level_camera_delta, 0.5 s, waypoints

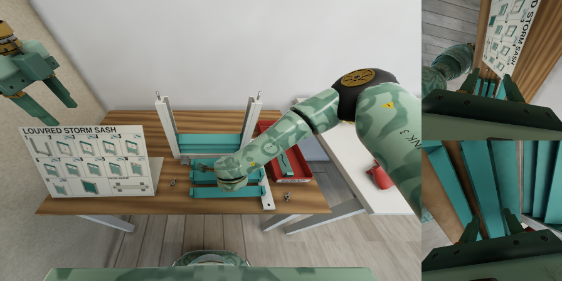R 62 511 254, 6 90 43, -3 -42 90, 53. L -336 198 251, 0 100 0, 0 0 100, 53. Base. Head 0 50. Camera 1320, 0 77 64, 100 0 0

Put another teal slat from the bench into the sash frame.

R503524512500500500500 L500500500 B500500500 E501500
